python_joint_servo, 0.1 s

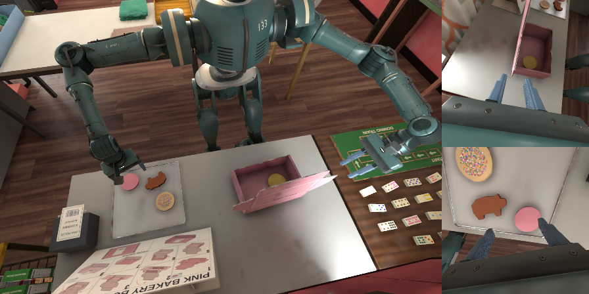R joints 31 92 -52 103 87 -68 -7, 343 -500 86, 1 0 -100, 32 -95 0, 89. L joints 77 44 -70 64 115 -82 -72, 576 221 220, 2 -65 -76, -100 -2 -1, 35. Torso joints 368. Base. Camera 729 -234 831, -48 12 -87, 26 97 -1
right.servo_j([0.533, 1.605, -0.909, 1.795, 1.510, -1.183, -0.116])
right.gripper.move(0.089)
left.servo_j([1.341, 0.764, -1.223, 1.118, 2.003, -1.425, -1.257])
left.gripper.move(0.035)
torso.move(0.368)
base.move(0.000, 0.000, 0.000)

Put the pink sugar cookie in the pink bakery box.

right.servo_j([0.505, 1.661, -0.940, 1.745, 1.572, -1.117, -0.236])
left.servo_j([1.342, 0.764, -1.224, 1.118, 2.002, -1.425, -1.257])
